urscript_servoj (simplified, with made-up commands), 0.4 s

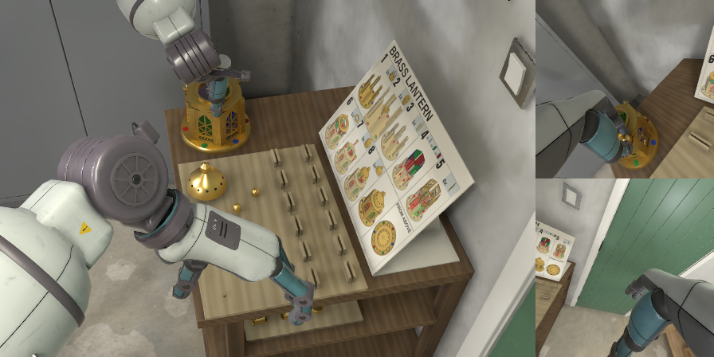R joints 79 97 -54 132 67 -81 64, 492 -488 428, 0 -1 -100, 90 -44 0, 119, tips 21 -14 152, 30 130 154, 6 130 155. L joints 98 35 -108 109 57 -101 144, 635 158 142, 0 0 -100, -41 -91 0, 3, tips 22 -42 153, 24 -74 154, 9 -56 79. Torso joints 543. Base. Camera 382 -878 1109, 22 62 -75, 95 -32 2
right: servoj([1.3779, 1.6867, -0.9384, 2.3087, 1.1753, -1.4137, 1.1124])
right: rq_move(0)
right: set_thumb([0.021, -0.014, 0.152])
right: set_index([0.030, 0.130, 0.154])
right: set_middle([0.006, 0.130, 0.155])
left: servoj([1.7081, 0.6087, -1.8903, 1.8958, 0.9946, -1.7703, 2.5051])
left: rq_move(249)
left: set_thumb([0.022, -0.042, 0.153])
left: set_index([0.024, -0.074, 0.154])
left: set_middle([0.009, -0.056, 0.079])
set_torso([0.543])
set_base([0.000, 0.000, 0.0000])

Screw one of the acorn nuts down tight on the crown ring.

right: servoj([1.3800, 1.6860, -0.9358, 2.3101, 1.1760, -1.4170, 1.1130])
left: servoj([1.7803, 0.7098, -1.9946, 2.0221, 0.7854, -1.5023, 2.1282])
left: rq_move(255)
left: set_thumb([0.024, -0.057, 0.149])
left: set_index([0.025, -0.062, 0.151])
set_base([0.000, 0.000, 0.0004])
